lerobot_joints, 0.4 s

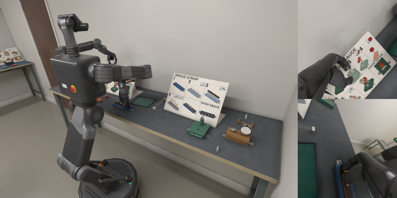R joints 76 9 -108 93 97 -101 -143, 300 -59 41, 0 0 -100, -64 -77 0, 6, tips 15 36 125, 24 56 126, 6 58 126, -10 40 59, -21 40 53. L joints 100 63 -88 112 77 -68 38, 482 249 302, 0 0 -100, -97 26 0, 25, tips 15 -27 124, 24 -67 126, 6 -66 125, -10 -40 66, -21 -39 60. Torso joints 390. Base. Camera -546 -959 699, 70 55 -45, 59 -80 -7
{"right_j1.pos": 76.3, "right_j2.pos": 9.0, "right_j3.pos": -107.6, "right_j4.pos": 92.7, "right_j5.pos": 96.9, "right_j6.pos": -101.3, "right_j7.pos": -143.2, "right_grip.pos": 7, "right_thumb_x.pos": 14.7, "right_thumb_y.pos": 35.9, "right_thumb_z.pos": 125.1, "right_index_x.pos": 23.9, "right_index_y.pos": 56.4, "right_index_z.pos": 125.5, "right_middle_x.pos": 6.4, "right_middle_y.pos": 58.5, "right_middle_z.pos": 126.0, "right_ring_x.pos": -9.7, "right_ring_y.pos": 40.3, "right_ring_z.pos": 58.8, "right_little_x.pos": -21.4, "right_little_y.pos": 39.9, "right_little_z.pos": 53.2, "left_j1.pos": 100.4, "left_j2.pos": 62.6, "left_j3.pos": -88.4, "left_j4.pos": 112.0, "left_j5.pos": 76.5, "left_j6.pos": -67.9, "left_j7.pos": 37.7, "left_grip.pos": 26, "left_thumb_x.pos": 14.8, "left_thumb_y.pos": -26.9, "left_thumb_z.pos": 124.4, "left_index_x.pos": 23.6, "left_index_y.pos": -66.5, "left_index_z.pos": 125.7, "left_middle_x.pos": 6.3, "left_middle_y.pos": -66.2, "left_middle_z.pos": 125.3, "left_ring_x.pos": -9.6, "left_ring_y.pos": -40.0, "left_ring_z.pos": 65.6, "left_little_x.pos": -21.3, "left_little_y.pos": -39.0, "left_little_z.pos": 59.8, "t1.pos": 389.7, "forward.pos": 0.0, "left.pos": 0.0, "turn_left.pos": 0.0}

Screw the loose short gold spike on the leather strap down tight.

{"right_j1.pos": 71.6, "right_j2.pos": 21.6, "right_j3.pos": -99.2, "right_j4.pos": 92.1, "right_j5.pos": 107.5, "right_j6.pos": -86.0, "right_j7.pos": -110.0, "right_grip.pos": 0, "right_thumb_x.pos": 16.7, "right_thumb_y.pos": 47.4, "right_thumb_z.pos": 121.1, "right_index_x.pos": 22.9, "right_index_y.pos": 52.3, "right_index_z.pos": 123.5, "right_middle_x.pos": 5.4, "right_middle_y.pos": 51.5, "right_middle_z.pos": 123.0, "right_ring_x.pos": -9.7, "right_ring_y.pos": 41.3, "right_ring_z.pos": 56.9, "right_little_x.pos": -21.3, "right_little_y.pos": 40.7, "right_little_z.pos": 52.3, "left_j1.pos": 100.4, "left_j2.pos": 62.7, "left_j3.pos": -88.4, "left_j4.pos": 112.2, "left_j5.pos": 76.5, "left_j6.pos": -67.9, "left_j7.pos": 37.7, "left_grip.pos": 25, "left_thumb_x.pos": 14.6, "left_thumb_y.pos": -26.9, "left_thumb_z.pos": 124.3, "left_index_x.pos": 23.6, "left_index_y.pos": -66.6, "left_index_z.pos": 125.7, "left_middle_x.pos": 6.3, "left_middle_y.pos": -66.3, "left_middle_z.pos": 125.3, "left_ring_x.pos": -9.6, "left_ring_y.pos": -40.0, "left_ring_z.pos": 65.7, "left_little_x.pos": -21.1, "left_little_y.pos": -39.1, "left_little_z.pos": 59.9, "t1.pos": 390.1, "forward.pos": 0.0, "left.pos": 0.0, "turn_left.pos": 0.0}
